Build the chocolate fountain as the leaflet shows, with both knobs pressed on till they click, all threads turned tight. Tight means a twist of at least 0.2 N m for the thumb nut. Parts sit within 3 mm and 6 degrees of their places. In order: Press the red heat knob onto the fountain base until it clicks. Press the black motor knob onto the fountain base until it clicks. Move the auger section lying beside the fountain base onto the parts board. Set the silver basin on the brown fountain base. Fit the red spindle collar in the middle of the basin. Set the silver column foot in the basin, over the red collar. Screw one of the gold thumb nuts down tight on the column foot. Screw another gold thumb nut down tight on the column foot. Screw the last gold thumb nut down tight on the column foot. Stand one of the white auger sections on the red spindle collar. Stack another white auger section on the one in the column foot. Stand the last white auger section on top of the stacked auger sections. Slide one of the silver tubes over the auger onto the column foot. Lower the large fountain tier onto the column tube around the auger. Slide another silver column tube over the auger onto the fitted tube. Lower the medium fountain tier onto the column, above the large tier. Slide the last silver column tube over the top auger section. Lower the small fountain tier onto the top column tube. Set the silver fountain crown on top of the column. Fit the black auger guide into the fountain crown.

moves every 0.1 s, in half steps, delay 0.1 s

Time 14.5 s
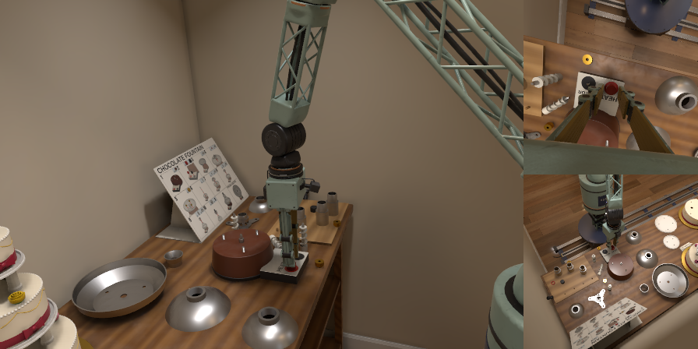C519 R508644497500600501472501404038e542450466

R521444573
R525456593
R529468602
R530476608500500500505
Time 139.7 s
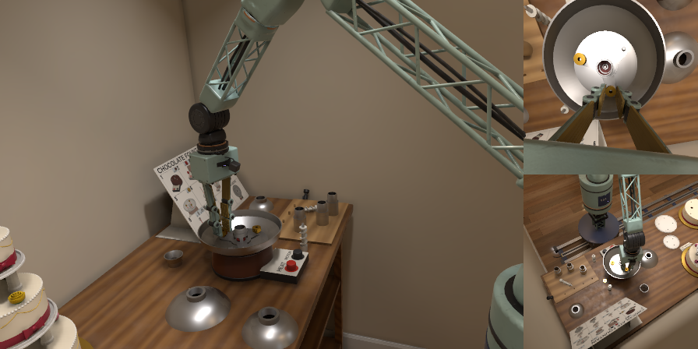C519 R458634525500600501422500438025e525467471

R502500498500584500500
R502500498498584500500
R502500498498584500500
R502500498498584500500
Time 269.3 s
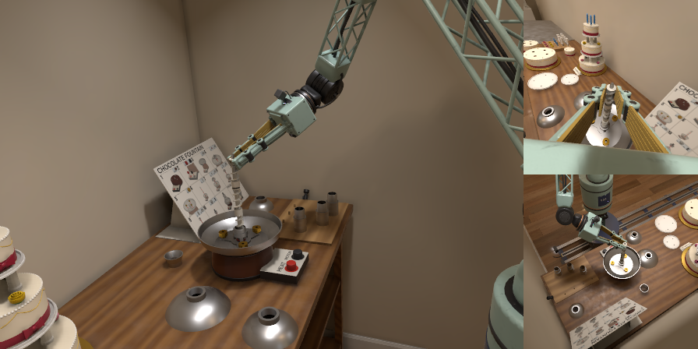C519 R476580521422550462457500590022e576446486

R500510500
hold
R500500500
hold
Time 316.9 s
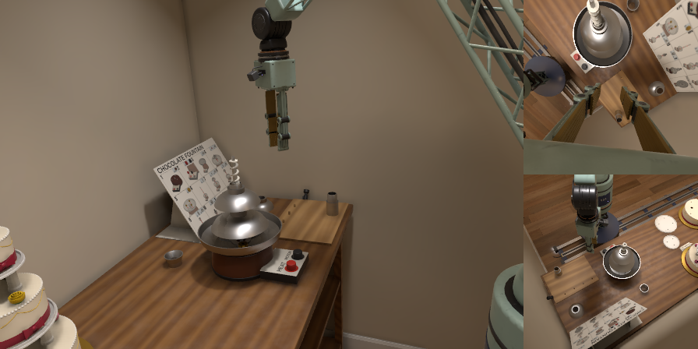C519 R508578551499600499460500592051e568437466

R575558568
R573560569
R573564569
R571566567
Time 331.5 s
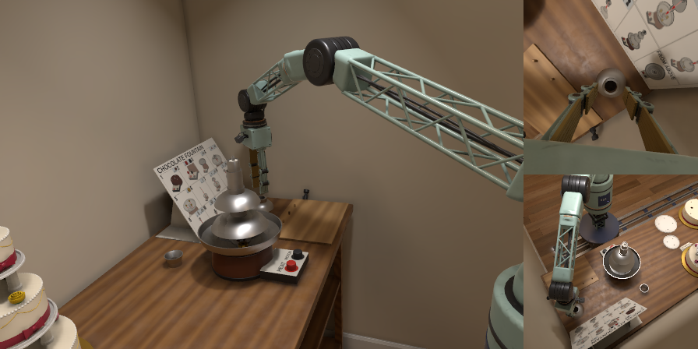C519 R486641624500600500460500592065e543521527

R498540500500502500500
R500532500
R500522500
R500510500
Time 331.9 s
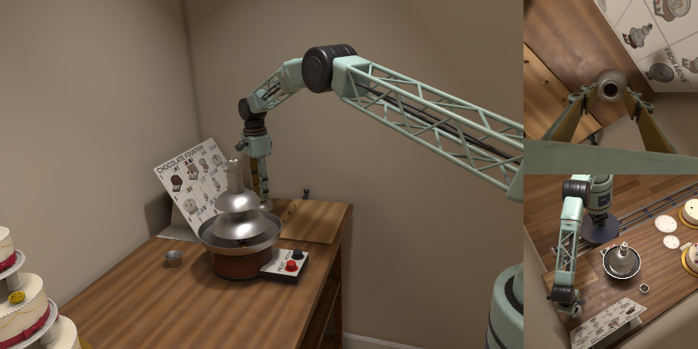C519 R486648624501600500461500592065e543524528

hold
hold
R500500500500500500472
hold
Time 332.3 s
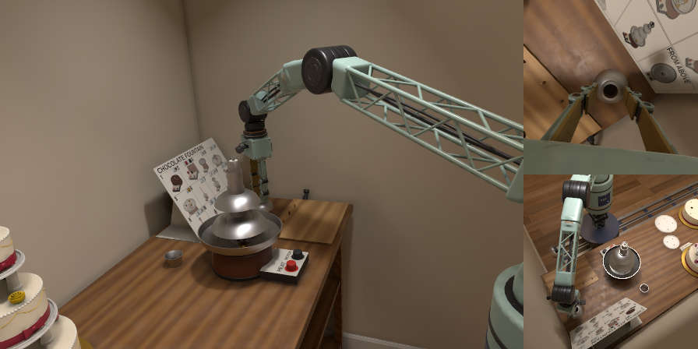C519 R486650624500600500461500592065e542525528

hold
hold
hold
hold
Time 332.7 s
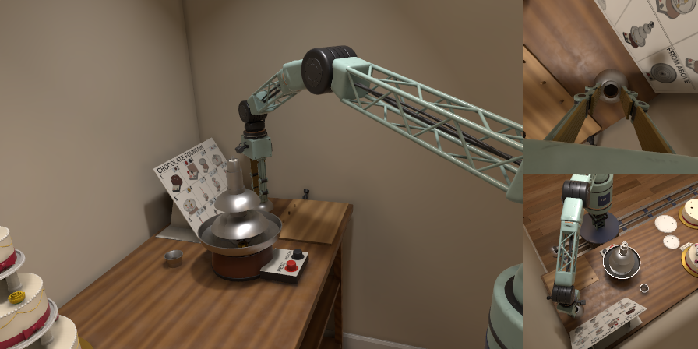C519 R486650624501600500461500592049e542525528

hold
hold
R500482500
R500464498
R499442486
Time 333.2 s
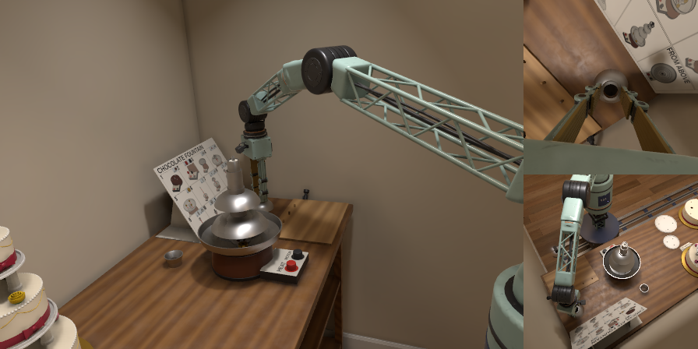C519 R486648624500600500461500592049e543523528

R496432472
R494418452
R491408438
R489406429
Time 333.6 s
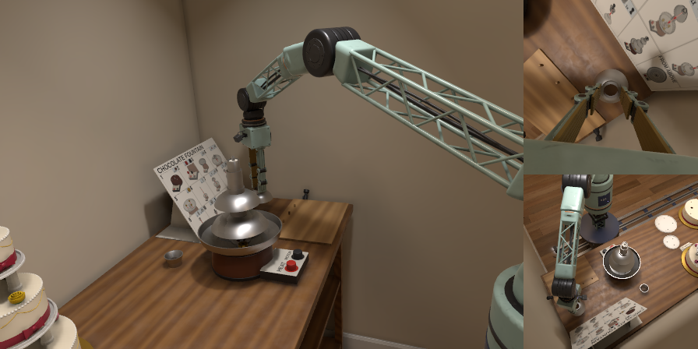C519 R485635618500600501461499592049e544510523

R491410424
R490414422
R490414422
R488414421
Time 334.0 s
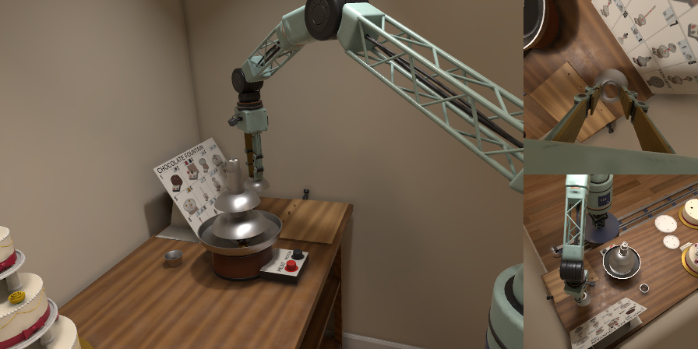C519 R483617603500600502461498592049e545488510

R488414421
R489416418
R489418417
R487420417
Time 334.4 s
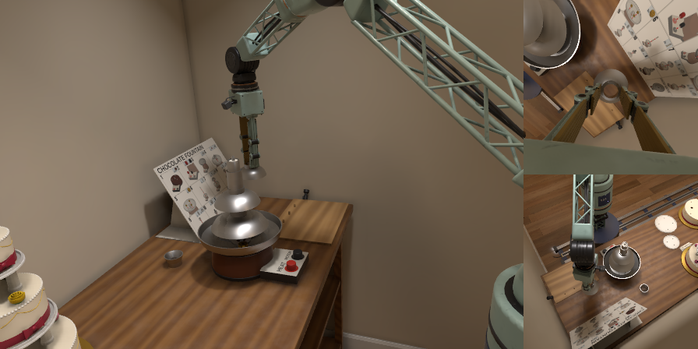C519 R481599586500600502461498592049e547470496

R487420417
R487420415
R489422415
R488424413
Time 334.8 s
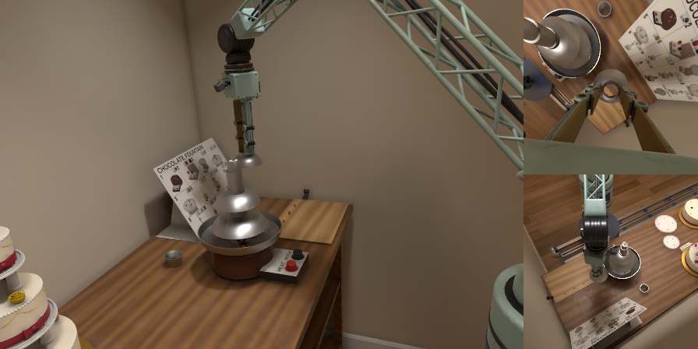C519 R479582568500600502461498592049e549456482

R488424413
R486426411
R485428409
R485434407
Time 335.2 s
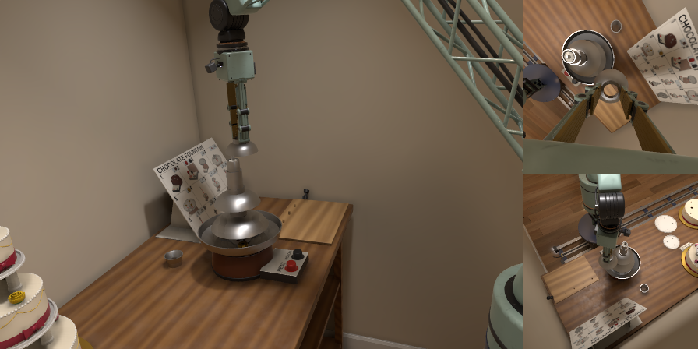C519 R477567550500600502461498592049e553444467

R486438405
R487450409
R489464417
R489488435
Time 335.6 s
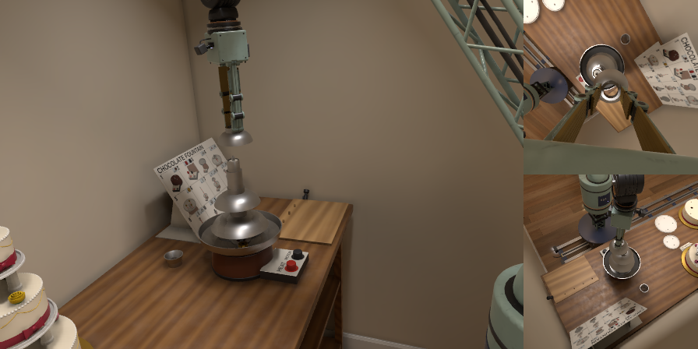C519 R474553528500600502461498592049e558433450

R492510451
R495526475
R498532488
R498528498
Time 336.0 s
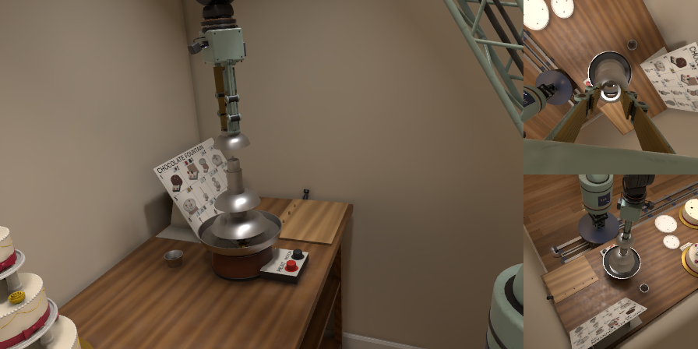C519 R473555519501600501461499592049e558432447

R498520500
R500510500
R500506500
hold
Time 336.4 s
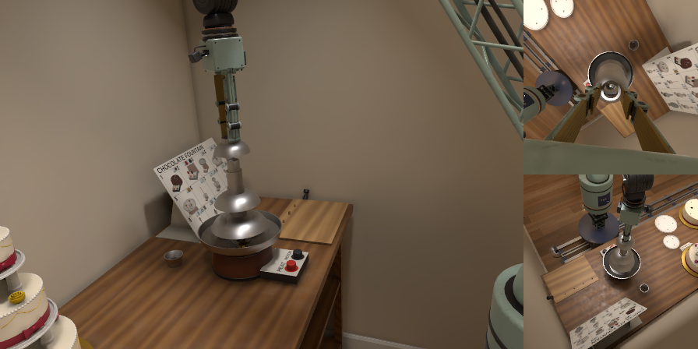C519 R472559519501600500461500592049e557433448

R500500500
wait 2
R500510500
R500524500
R500540500
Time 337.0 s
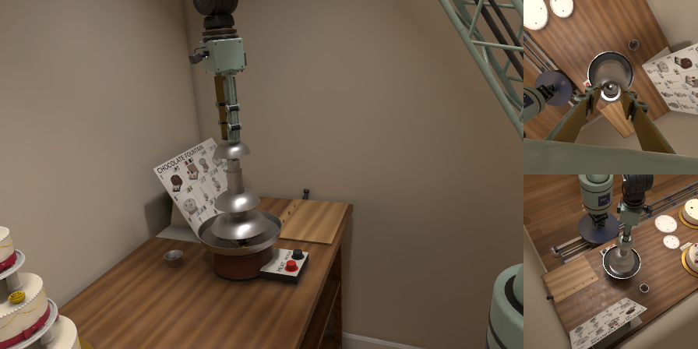C519 R472560519501600500461500592049e557434448

R500548500
R500550500
R500546500
R500532500
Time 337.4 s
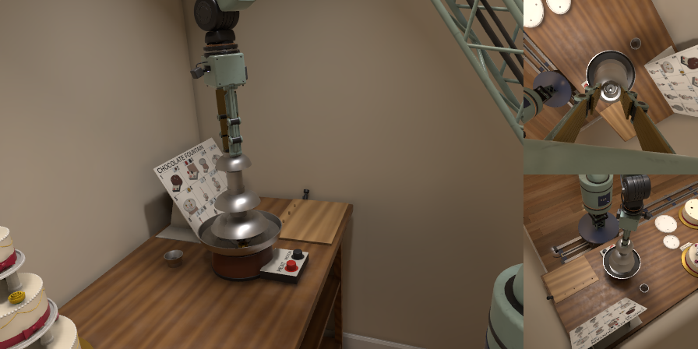C519 R472570519501600500461500592049e554436451

R500522500
R500516500
R500516500
R500516500
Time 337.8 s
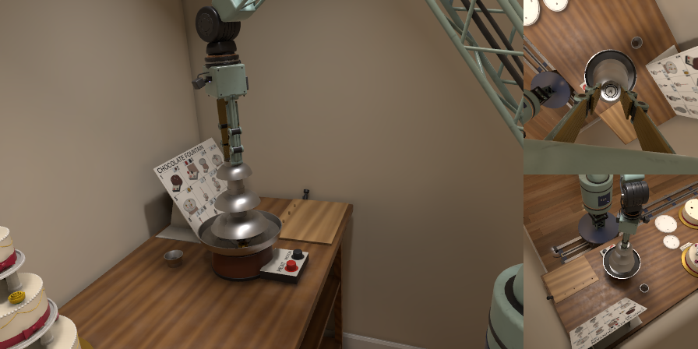C519 R472576519501600500461500592049e552437452

R500512500
R500508500
hold
hold
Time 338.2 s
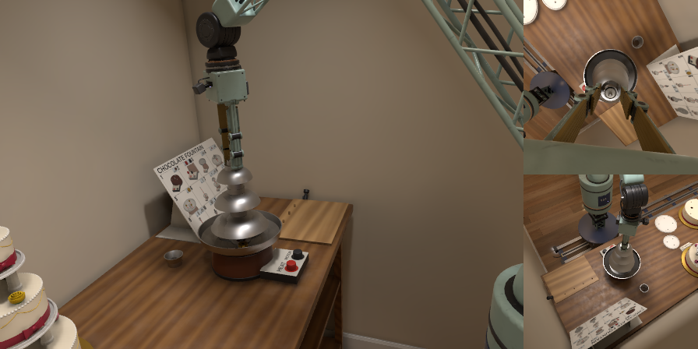C519 R472579519500600500461500592049e552438453

R500500500500500500511
hold
hold
hold
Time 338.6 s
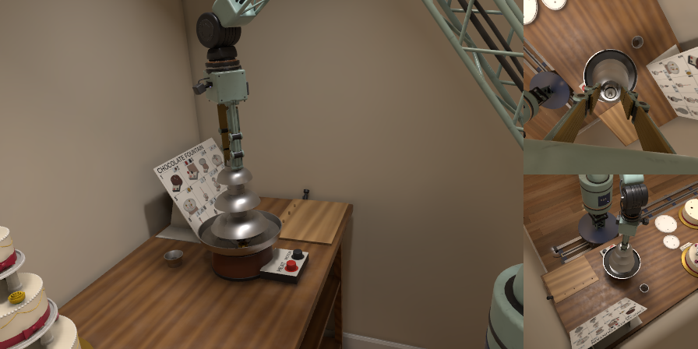C519 R472579519500600500461500592060e552438453

R500496500
R500482500
R498464498
R490450500
